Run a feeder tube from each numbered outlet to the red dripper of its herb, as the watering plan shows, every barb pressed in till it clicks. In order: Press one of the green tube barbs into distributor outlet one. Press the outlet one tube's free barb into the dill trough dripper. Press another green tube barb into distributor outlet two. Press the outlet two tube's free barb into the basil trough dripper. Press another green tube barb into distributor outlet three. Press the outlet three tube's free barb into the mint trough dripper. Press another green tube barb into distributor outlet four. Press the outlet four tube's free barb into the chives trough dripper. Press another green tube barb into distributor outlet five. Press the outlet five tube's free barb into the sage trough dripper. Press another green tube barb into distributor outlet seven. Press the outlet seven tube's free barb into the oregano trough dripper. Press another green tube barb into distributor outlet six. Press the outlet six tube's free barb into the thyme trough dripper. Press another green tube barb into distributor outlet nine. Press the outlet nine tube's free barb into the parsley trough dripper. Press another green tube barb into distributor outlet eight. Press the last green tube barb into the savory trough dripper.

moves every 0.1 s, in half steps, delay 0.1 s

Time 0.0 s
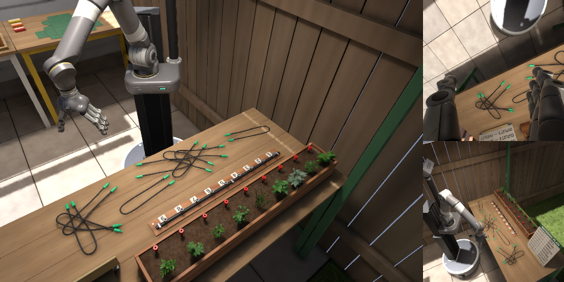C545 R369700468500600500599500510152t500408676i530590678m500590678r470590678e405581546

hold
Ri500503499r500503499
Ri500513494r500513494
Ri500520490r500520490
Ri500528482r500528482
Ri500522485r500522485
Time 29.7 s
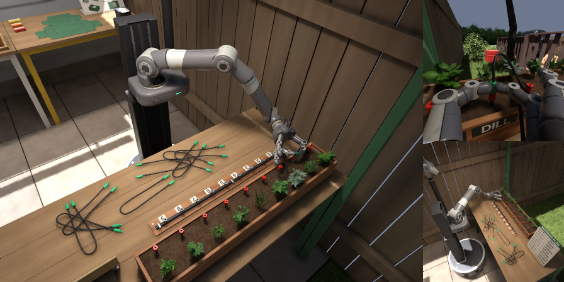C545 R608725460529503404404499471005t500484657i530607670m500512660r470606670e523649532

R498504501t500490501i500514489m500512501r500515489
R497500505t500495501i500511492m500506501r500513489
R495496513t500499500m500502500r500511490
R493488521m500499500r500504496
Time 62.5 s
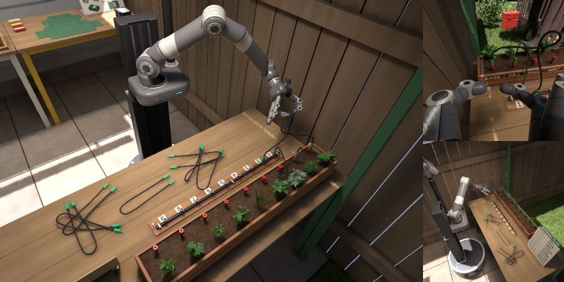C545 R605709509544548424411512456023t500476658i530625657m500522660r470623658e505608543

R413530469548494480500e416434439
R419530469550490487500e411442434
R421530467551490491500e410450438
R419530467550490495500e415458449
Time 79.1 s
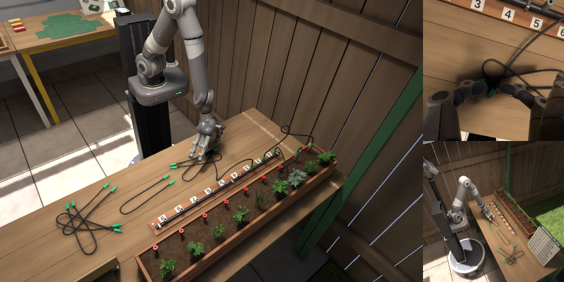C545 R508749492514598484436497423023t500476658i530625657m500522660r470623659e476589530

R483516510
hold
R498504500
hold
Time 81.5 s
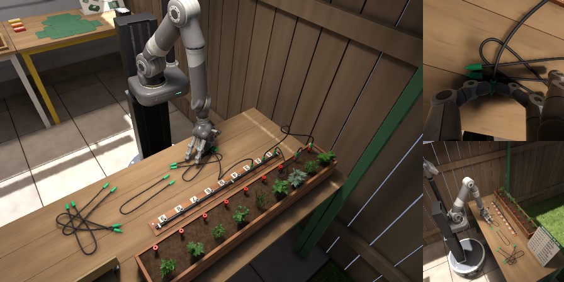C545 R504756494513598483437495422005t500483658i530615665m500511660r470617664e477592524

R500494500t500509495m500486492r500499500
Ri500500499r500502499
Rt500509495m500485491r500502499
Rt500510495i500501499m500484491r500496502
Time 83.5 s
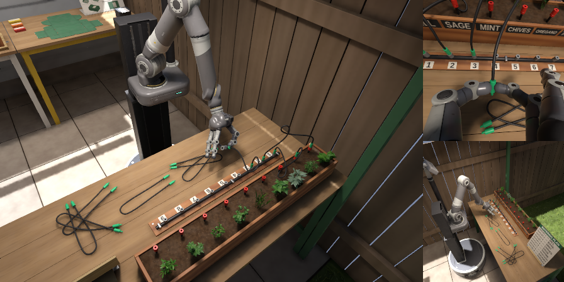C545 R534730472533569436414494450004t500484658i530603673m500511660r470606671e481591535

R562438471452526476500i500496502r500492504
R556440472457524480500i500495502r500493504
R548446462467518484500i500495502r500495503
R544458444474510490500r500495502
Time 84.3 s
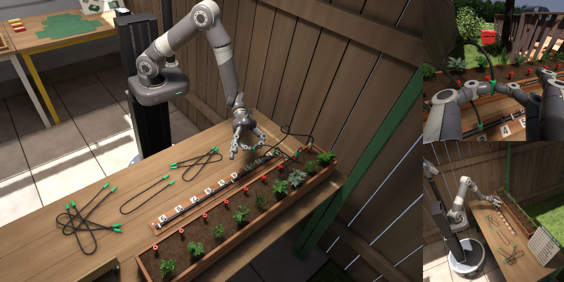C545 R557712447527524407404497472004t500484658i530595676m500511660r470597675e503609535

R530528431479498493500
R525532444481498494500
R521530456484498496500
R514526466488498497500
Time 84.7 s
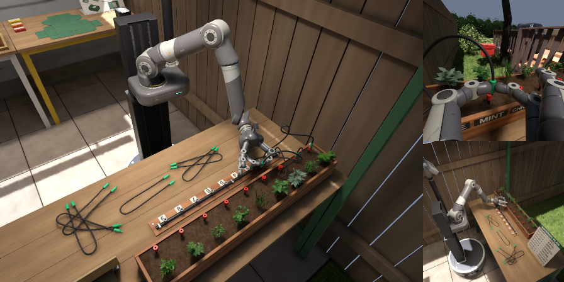C545 R564718433528509404404497472004t500484658i530595676m500511660r470595677e512625529

R509518478
R505510487
hold
R500502500
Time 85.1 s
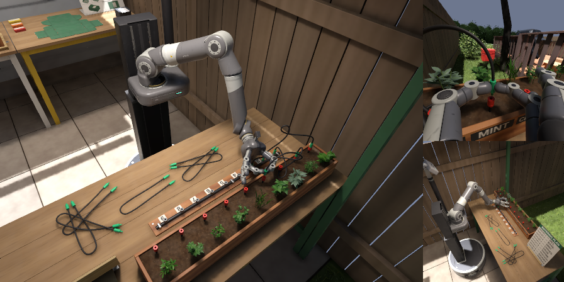C545 R566721428528505404404497471004t500484658i530595676m500511660r470595677e514630527

hold
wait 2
R500504500501500496500
R500510498
R500512498502500499500
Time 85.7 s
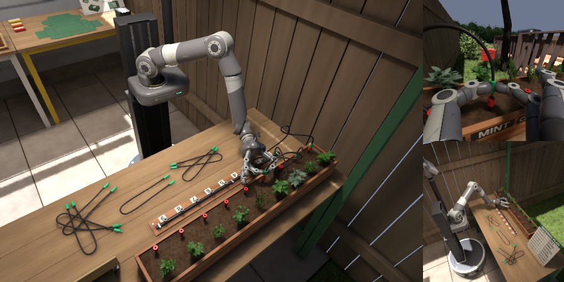C545 R566722428529505404404498471004t500484658i530595676m500511660r470595677e515631526

R500510500
R500510502498500500500
R500510502
R500514502497500497500
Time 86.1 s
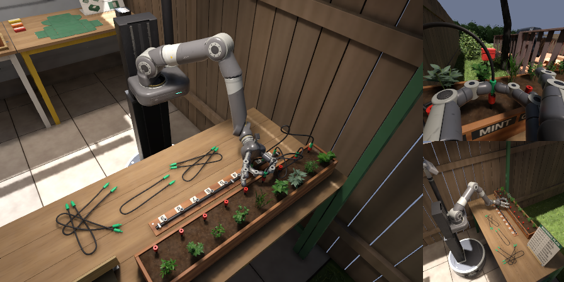C545 R566724428529504404404499471004t500484658i530595676m500511660r470595677e515633526

R498516501497500497500
R500522502496500499500
R500526502
R500530502
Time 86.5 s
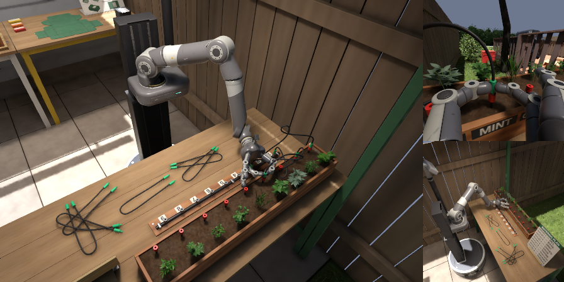C545 R566725428528501404404500472004t500484658i530595676m500511660r470595677e517636526

R498534501500500502500
R498528501
hold
hold
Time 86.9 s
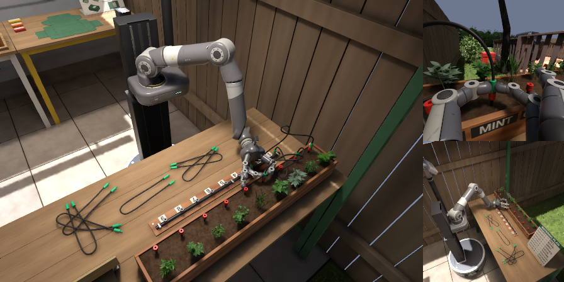C545 R566726428528500404404500472004t500484658i530595676m500511660r470595677e518638526

R498516501
R498508501t500516490
R500504500t500511493i500508496m500481487r500508496
Rt500500498i500517491m500497496r500517491
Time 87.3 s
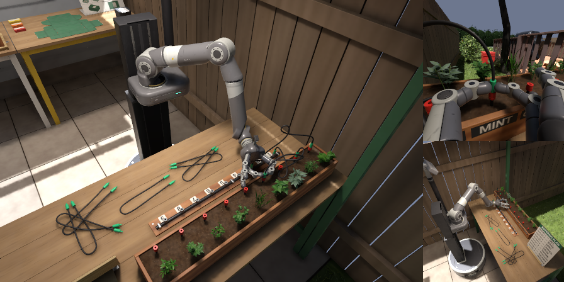C545 R566726428528501404404499472004t500484658i530595676m500511660r470595676e517637526

Rt500492500i500523486m500509499r500528482
Rt500491501i500520486m500512500
R500504502t500491501i500515489m500513501r500512490
R497500505t500493501i500509493m500506501r500505495
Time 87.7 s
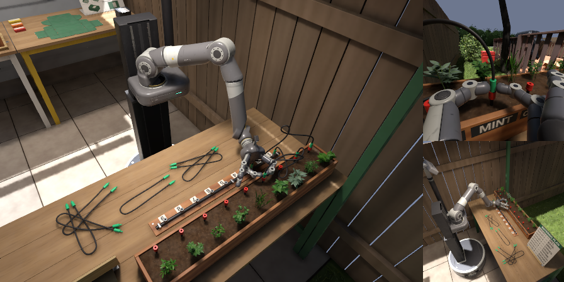C545 R566727428528501404404499472018t500478658i530618662m500519660r470621660e517637527

R494496515t500495500m500501500r500503497
R493490523
R490474526504500501500
R488454526512500503500
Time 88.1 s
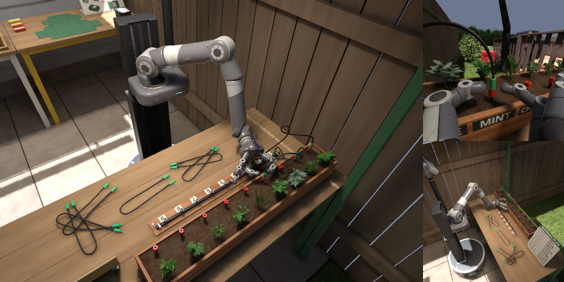C545 R565725432528502404404499472027t500473658i530625657m500523660r470625657e516632529

R484440531517500506500t500501501
R480438543523500507500t500503500
R471446561531500509500
R463456578535500510500
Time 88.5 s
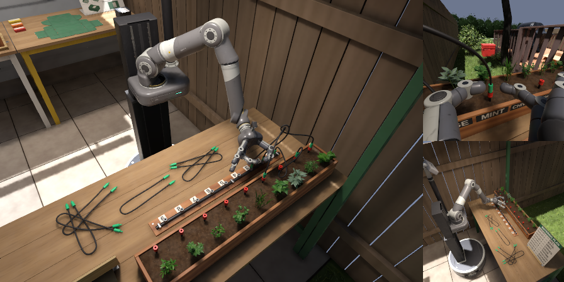C545 R561713441528518406404499471026t500474658i530625657m500523660r470625657e503609534

R458470591538500511500
R454484598540502511500
R450500593535500498500
R446516582532498485500
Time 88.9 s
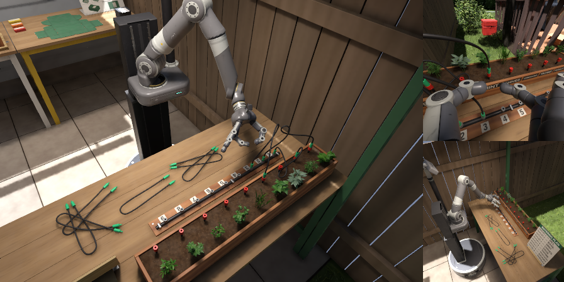C545 R551708462527545415404501471024t500475658i530625657m500523660r470625657e484591542

R448530556541498481500
R455536535551494483500
R460540523552492488500
R463540518549492491500
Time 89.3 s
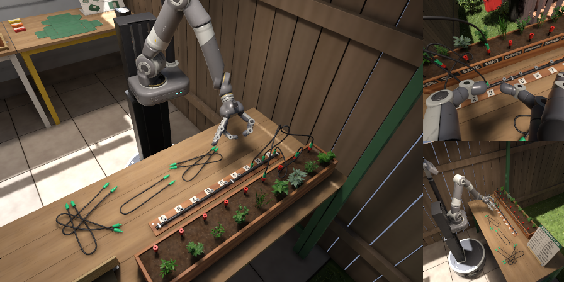C545 R540715473537565433407523472024t500475658i530625657m500523660r470625657e470583540

R465540517546492494500
R463540516543492500500
R459544519543494508500
R458552523545496519500
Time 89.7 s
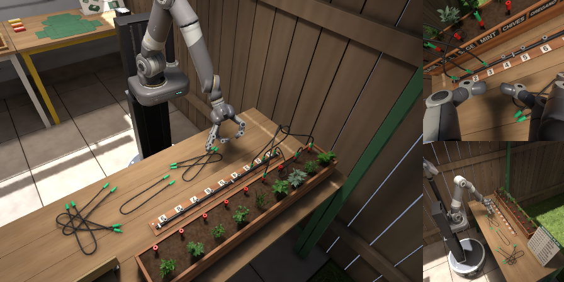C545 R532724478541582460409534477024t500475658i530625657m500523660r470625657e461582532

R464550524542496524500e527514488
R473538520533498526500e543516502
R476530515527500527500
R476534517525502533500
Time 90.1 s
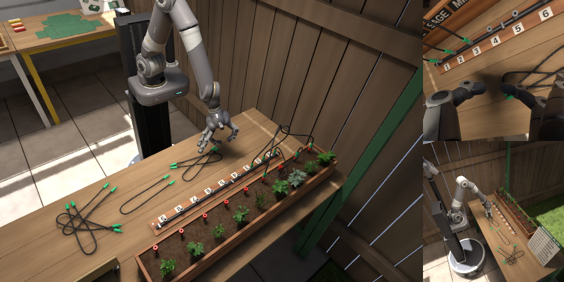C545 R525734484526595485404523483024t500475658i530625657m500523660r470625657e469585531

R472546524525506543500
R470554532517512549500e597550516
R469556534507514551500
R475550529499510541500
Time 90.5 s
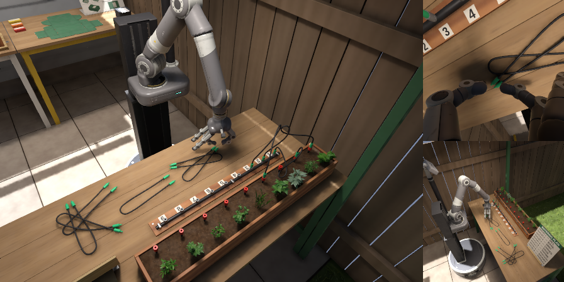C545 R518744491494600500401494492024t500475658i530625657m500523660r470625657e488595535

R486538517496506524500
R492524506497502512500
R496512501
hold
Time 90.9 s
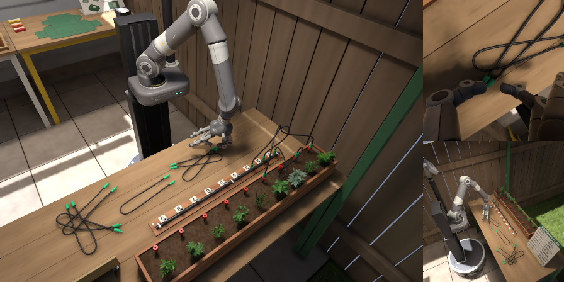C545 R514751494478598499403478495024t500475658i530625657m500523660r470625657e496601538

hold
hold
R508506502500514502500
R515510506501528504500
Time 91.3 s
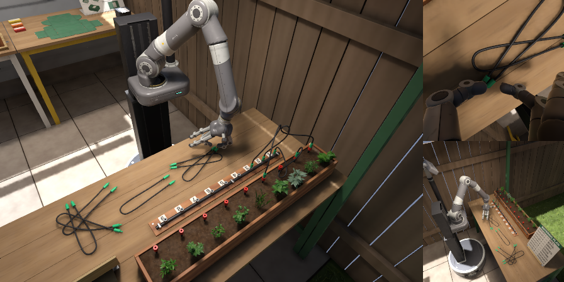C545 R514752494478598499403478497024t500475658i530625657m500523660r470625657e497602538

R519514508501534506500
R517516506501532504500
R509524504501518502500
R502530500
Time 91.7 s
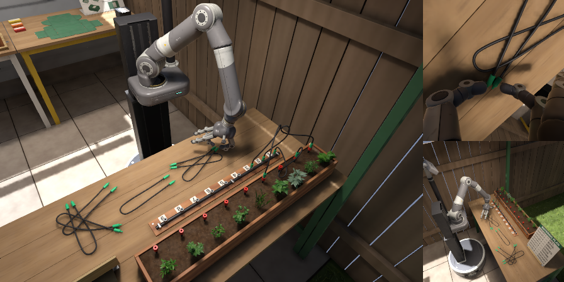C545 R518755496475597505405474520024t500475658i530625657m500523660r470625657e503608537

R500524500
R502514499
R511506496
R521502497
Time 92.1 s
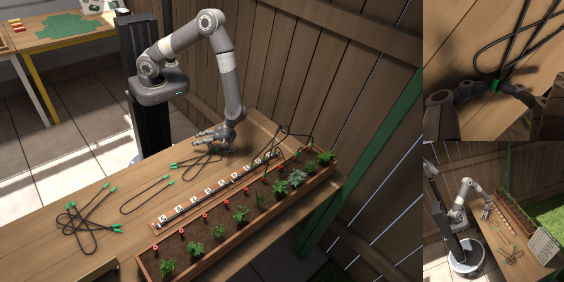C545 R519760496475597506406474520024t500475658i530625657m500523660r470625657e505611536

R530502495
R537502492
R541500491
R537498492
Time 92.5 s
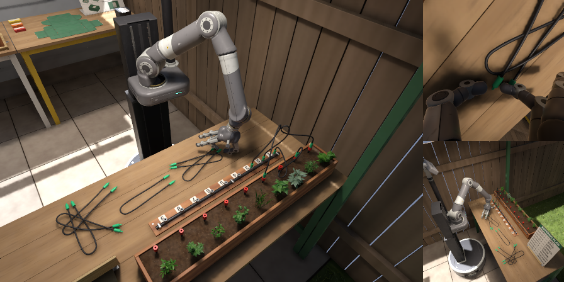C545 R526760494475597506406474520023t500476657i530625657m500523660r470625657e507614536

R517484496t500500501
R498470500498502500500
R490470500496512493500
R486482499494524488500
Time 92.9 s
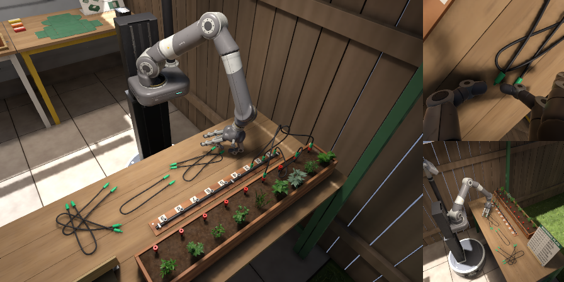C545 R529755494476597505406475522024t500476658i530625657m500523660r470625657e505611538

R486488499495528486500
R486488499495528486500
R486486499493528488500
R488488499493526488500
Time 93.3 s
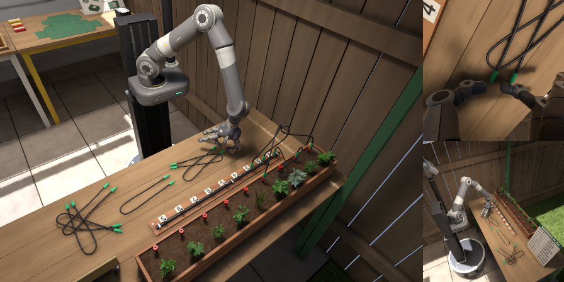C545 R526753493487599505411486543023t500476658i530625657m500523660r470625657e500604539

R494492501496514493500
hold
R500500500500500500500
hold
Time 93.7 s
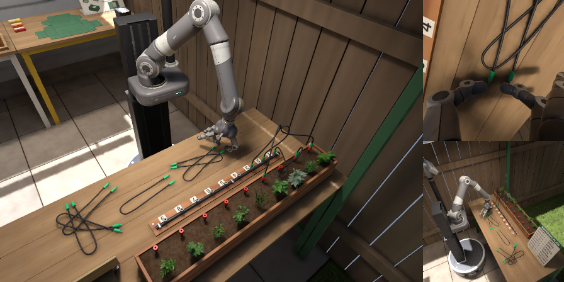C545 R525751493491600503415491551023t500476658i530625657m500523660r470625657e498602539

R498500500500502500500
R497504497500512502500
R496508493498524501500e506508499
R494508490495528503500e508508502
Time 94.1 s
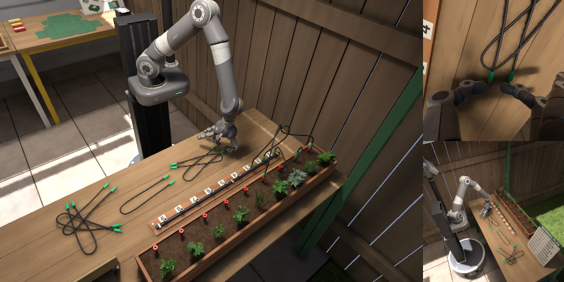C545 R524752493491600503418491557023t500476658i530625657m500523660r470625657e499603539

R494510492497528503500t500503500m500497500e513510505
R497520497498518501500t500503498i500499501m500496498r500498502
R498528500t500502500i500500499m500497500r500500501
R498528500t500503498i500499501m500495498r500498502
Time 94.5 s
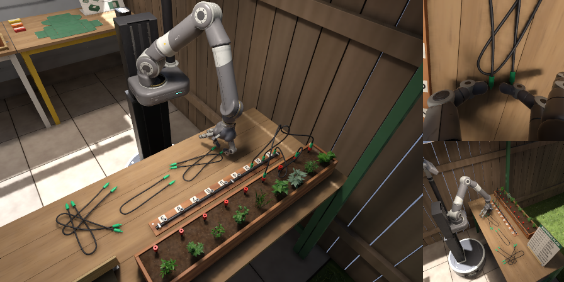C545 R523755492490599502429491570019t500478658i530624657m500520659r470624657e502607539

R500524500t500502500i500501499m500498501r500500499
R500518500t500504500m500496501
R500510500m500497501
R500504500t500504501m500496501
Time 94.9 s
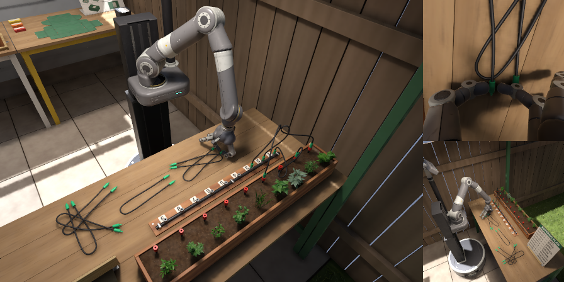C545 R523760492490599502429491570013t500481657i530623659m500516660r470620661e504609538

Rt500504500m500495500
Rt500504500m500495500
Rt500500499m500498499
Rt500506496i500499500m500489493r500503497
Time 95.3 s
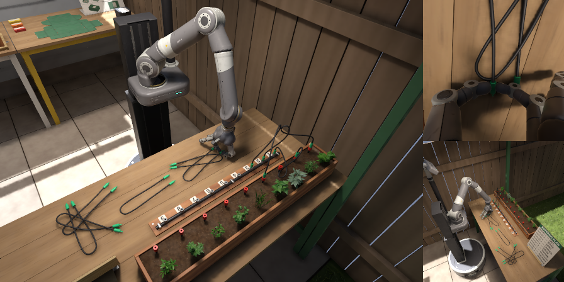C545 R523761492490599502429491570006t500484658i530623659m500513661r470619662e504609538

R500498500t500512492i500496503m500480486r500499500
R500492500t500515490i500493506m500475483r500496503
R500484500i500493505m500476484r500495504
R500474500t500516491i500495504m500475484r500496503
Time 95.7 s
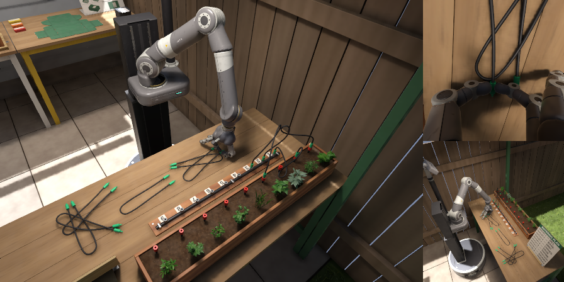C545 R523759492490599502429491570004t500484657i530615666m500512659r470613667e503608538

R500468500i500495503r500497502
R500478500i500494504m500475483
Rt500516490r500499501
Ri500494503
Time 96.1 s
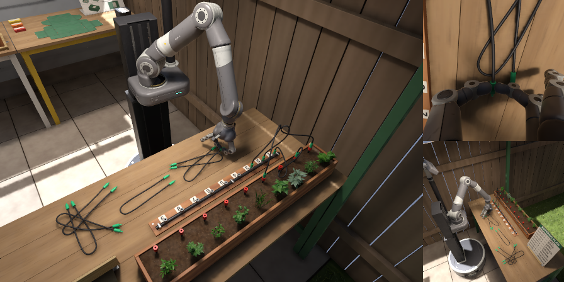C545 R523754492490599502429491570004t500485658i530608670m500512660r470607671e501605540

hold
R498494500
R493468496i500495503
R486436491502500500500i500494503
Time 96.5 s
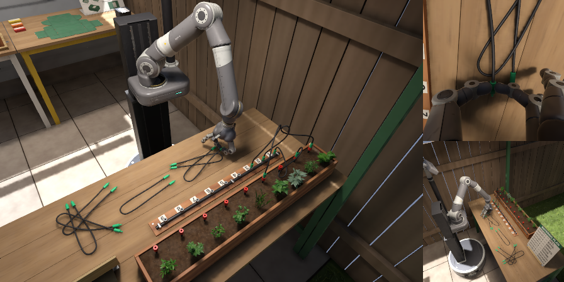C545 R523753491490599502429491570004t500485658i530603673m500512660r470608670e500603541

R479402485
R475380482501498502500
R474370481i500497501e421438521
R475366484
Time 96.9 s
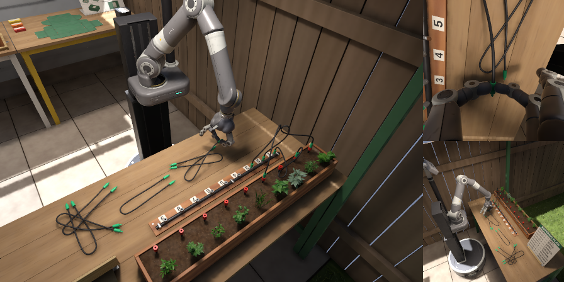C545 R518730488490599503428491569004t500485658i530597676m500512660r470608670e484590545

R477364484501500502500
R480364487
R484364490501498502500
R487364493
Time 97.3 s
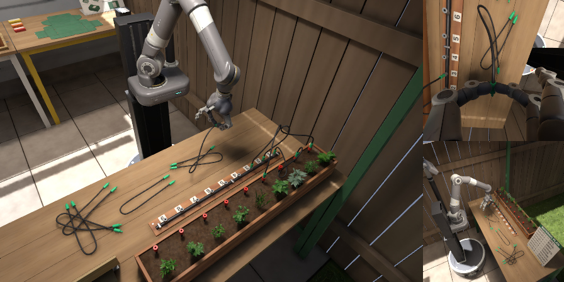C545 R514700485490599503428491569004t500485658i530595676m500512660r470608670e465580550

R492364498499498504500
R496366501499496504500
R497366505495496503500
R497362505492494500500
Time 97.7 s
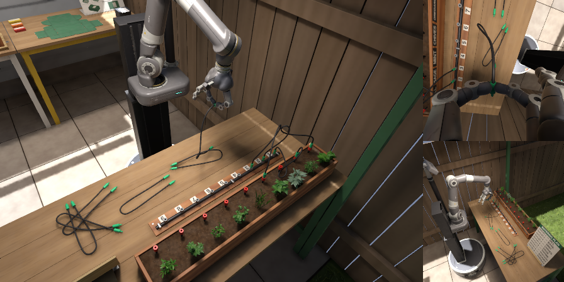C545 R512670485490599502426491567004t500485658i530595676m500512660r470608670e449576552

R496360509488492499500
R496362509485492501500
R498362510484492500500
R496362509484492500500
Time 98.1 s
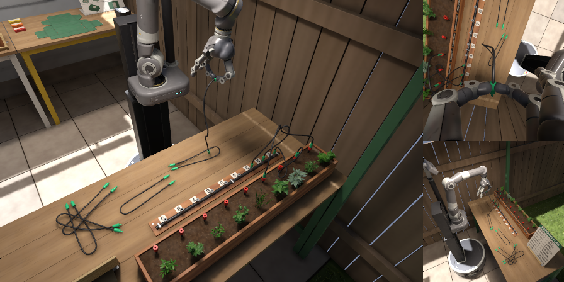C545 R510639486492599491423499563004t500485658i530595676m500511660r470608670e437574553

R493362513482490498500
R492370515482488498500
R492402515486490499500
R495448511492490498500
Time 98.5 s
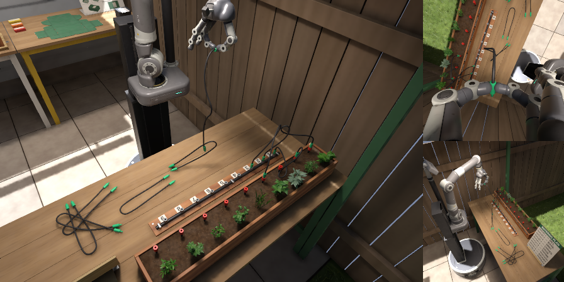C545 R509610489496597477418510556004t500485658i530595676m500511660r470608670e431574553

R498522510504492499500
R500588510515492499500e471502491
R503624507519494498500
R503634507521494497500
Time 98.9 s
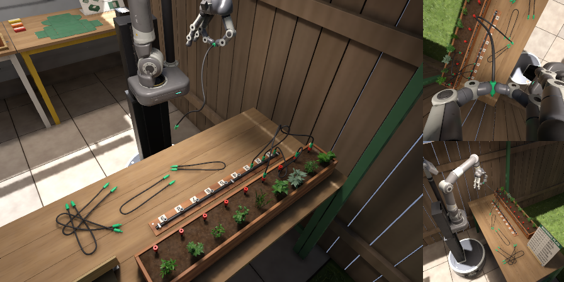C545 R508619491498598482415508551004t500485658i530595676m500511660r470608670e427574552

R501636506519496496500
R501636506517496496500
R501636502515496497500
R501636502511496496500
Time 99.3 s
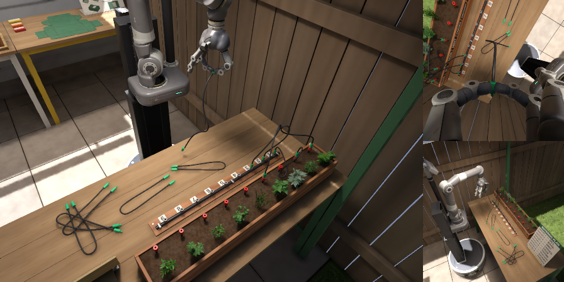C545 R508650493500600497413502549004t500485658i530595676m500511660r470608670e430574552

R502632500503496495500
R499628498496496491500
R497628495491498488500
R500626492488498483500
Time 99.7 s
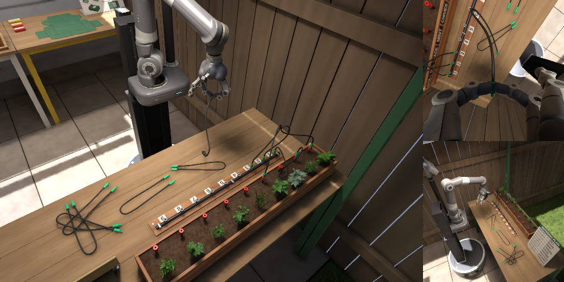C545 R509680493504600498412504547004t500485658i530595676m500511660r470608670e436574552

R500618490486498480500
R500608490486498480500
R503594488486498482500
R503580488486498482500e551508500
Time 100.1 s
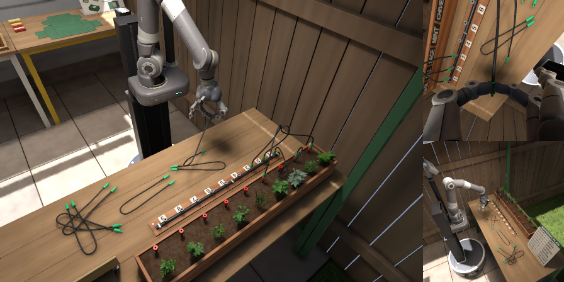C545 R509705490516598490412519544004t500485658i530595676m500511660r470608670e446575551

R501566488487500485500e550510497
R501556488488500489500e542510487
R503546488490500491500
R502538490492498492500
